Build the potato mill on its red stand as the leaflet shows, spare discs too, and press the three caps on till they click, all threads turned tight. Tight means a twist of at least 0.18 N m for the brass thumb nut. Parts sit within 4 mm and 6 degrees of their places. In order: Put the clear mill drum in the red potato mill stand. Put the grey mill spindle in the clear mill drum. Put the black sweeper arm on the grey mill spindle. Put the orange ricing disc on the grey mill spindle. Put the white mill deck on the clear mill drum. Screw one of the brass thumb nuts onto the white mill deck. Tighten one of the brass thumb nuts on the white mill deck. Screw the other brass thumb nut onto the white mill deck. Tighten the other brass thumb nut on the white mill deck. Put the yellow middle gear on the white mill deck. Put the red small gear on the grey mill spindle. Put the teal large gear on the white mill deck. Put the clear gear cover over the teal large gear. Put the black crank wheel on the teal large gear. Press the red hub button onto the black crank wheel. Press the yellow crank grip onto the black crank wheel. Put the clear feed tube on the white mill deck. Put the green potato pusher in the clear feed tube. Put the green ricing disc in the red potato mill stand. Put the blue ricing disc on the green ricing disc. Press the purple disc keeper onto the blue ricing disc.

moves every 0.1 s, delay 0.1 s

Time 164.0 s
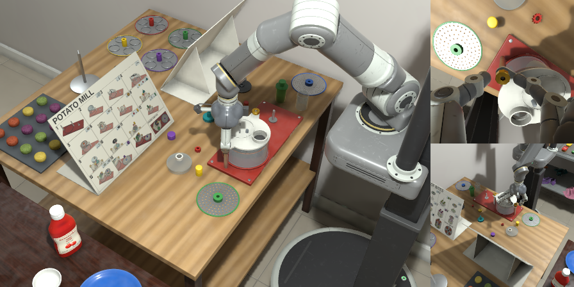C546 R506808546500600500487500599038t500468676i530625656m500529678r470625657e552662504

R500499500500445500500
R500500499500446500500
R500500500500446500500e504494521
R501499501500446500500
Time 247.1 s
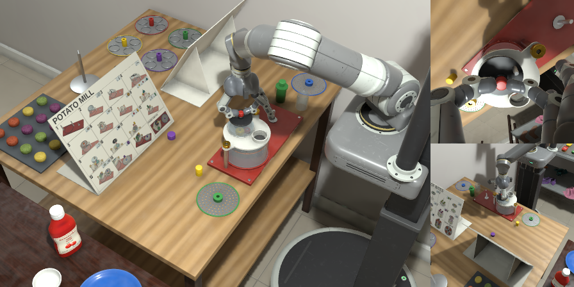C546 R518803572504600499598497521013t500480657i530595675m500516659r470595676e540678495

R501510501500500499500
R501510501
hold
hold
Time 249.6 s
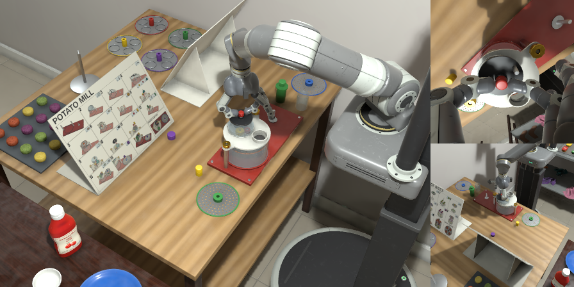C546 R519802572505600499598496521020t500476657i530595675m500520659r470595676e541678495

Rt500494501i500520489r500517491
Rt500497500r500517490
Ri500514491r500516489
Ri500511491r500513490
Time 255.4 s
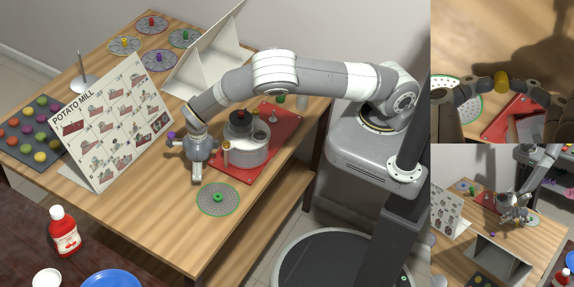C546 R483839542500600505505495600021t500475658i530623658m500519660r470621660e531696493

Rt500503499i500493506r500495504
Ri500492506r500496503
R500495500i500495504r500495504
R500490500r500495504
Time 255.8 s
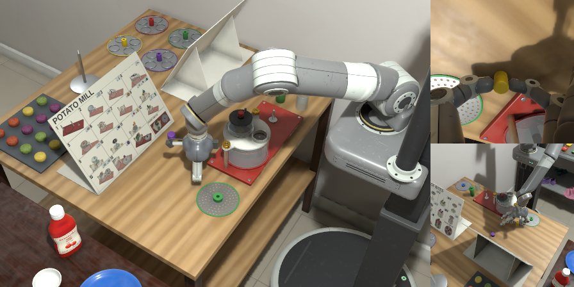C546 R483838542500600505505495600020t500476658i530614666m500518660r470616665e531695493

R500489500i500497502
R500490500i500499501r500499500
R500494500
R501498500i500499500
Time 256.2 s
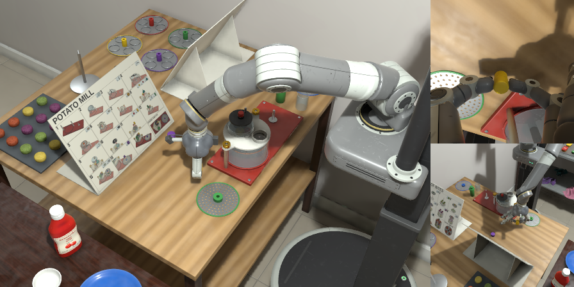C546 R483834542500600505505495600020t500476658i530613667m500518660r470610669e533692493

Ri500500499r500504497
hold
R500498500i500496502
R500486500i500493504
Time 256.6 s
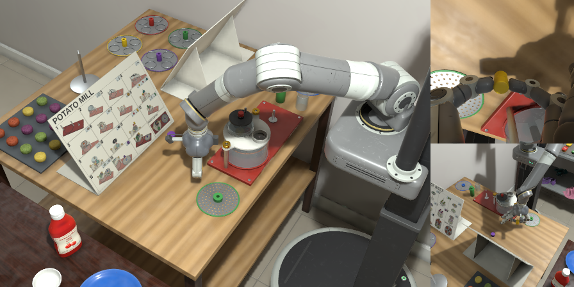C546 R483833542500600505505495600020t500476658i530612667m500518660r470609669e533692493

R501471501
R505459505
R510454510500499500500e519470500
R518456518500493499500
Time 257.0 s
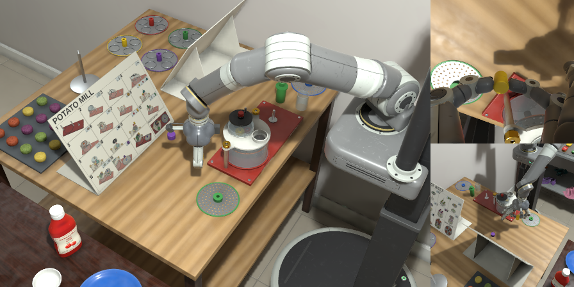C546 R485817544499600505505495600020t500476658i530605670m500518660r470610669e540681492

R525462525499487499500
R530469530499484500500
R533474533499484500500
R535476533499484499500
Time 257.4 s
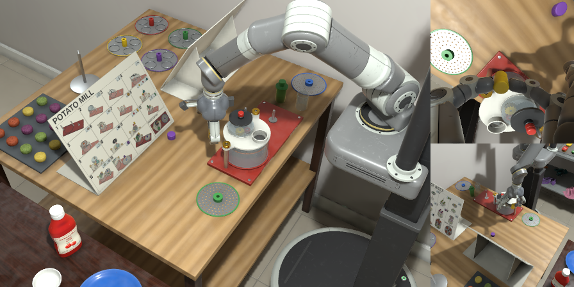C546 R498802556498600504482496598020t500476658i530605670m500518660r470610669e550664503

R535477533500484499500
R534477534500484499500
R534477534499484499500e523480524
R532480532499485499500
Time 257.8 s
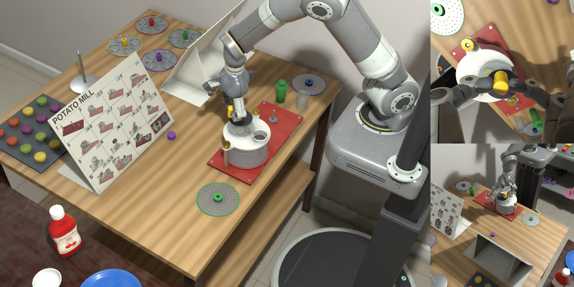C546 R513792571497600502457496590020t500476658i530605670m500518660r470610669e561653516

R529486527499487499500
R518501517500493499500
R506514507
R499516501
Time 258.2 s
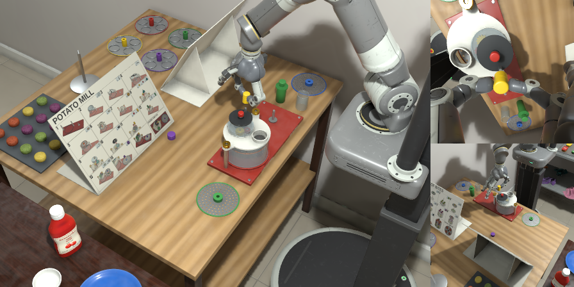C546 R522791579497600501446497584020t500476658i530605670m500518660r470610669e564651522

R499511500
R501505500
R501501500500500500500
hold
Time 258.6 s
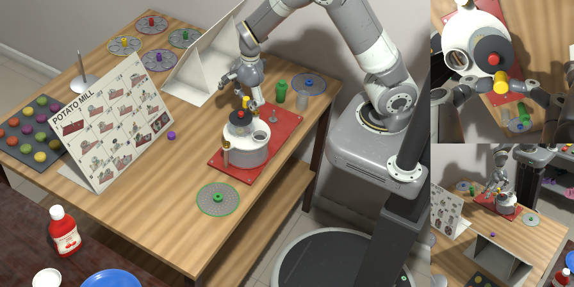C546 R522794579498600501447498585020t500476658i530605670m500518660r470610669e562652523

hold
R499503499t500504498i500501500m500495498r500505496
R499506499t500508496m500489495
R499507499500500499500t500511494i500498501m500483491r500503498
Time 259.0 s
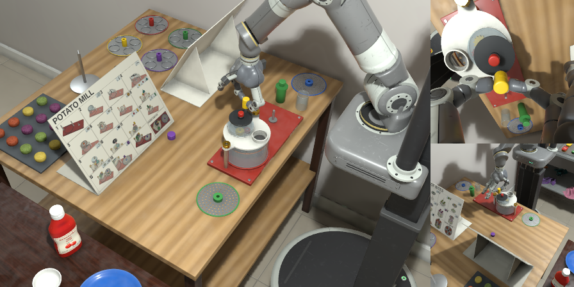C546 R522796578498600501447498585018t500476657i530606670m500518660r470610669e561653523

R500507499t500512494i500493504m500482490r500501499
Ri500492504m500482491r500500499
R501501500i500493504r500498501
Ri500495503r500494504
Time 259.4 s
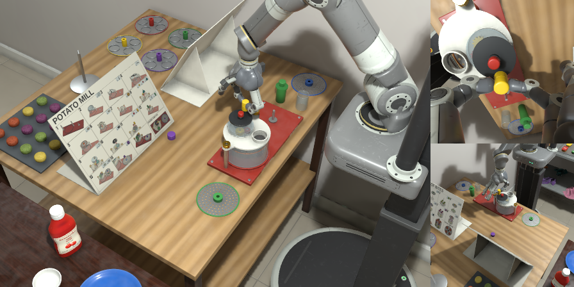C546 R522798578499600501447498585017t500477657i530599674m500518659r470609669e559654523

Ri500496502m500482491r500492505
R500501500
R500506500r500497501
R500510500r500498501
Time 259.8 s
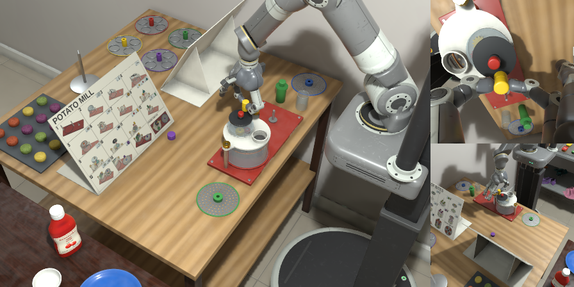C546 R522799578499600501447498585017t500477657i530595676m500518660r470601674e558655524

R500507501r500497501
R500502500
hold
Rr500496501
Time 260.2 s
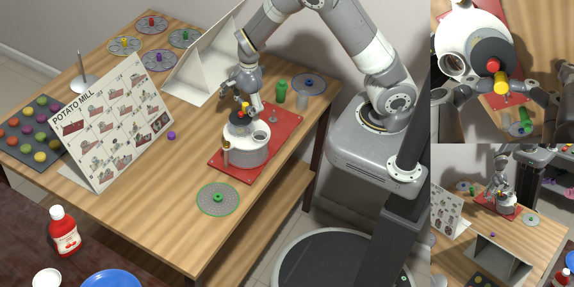C546 R522801578499600501447498585017t500477657i530595676m500518660r470598675e557656524

hold
hold
R500503500501500501500
R500507501
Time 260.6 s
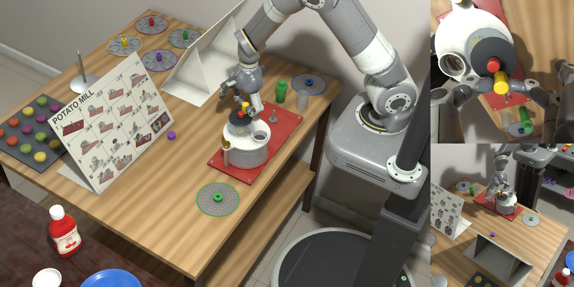C546 R522801578498600502447497585017t500477657i530595676m500518659r470595676e557656524

R501509500501500501500
R500511500501500501500
hold
hold
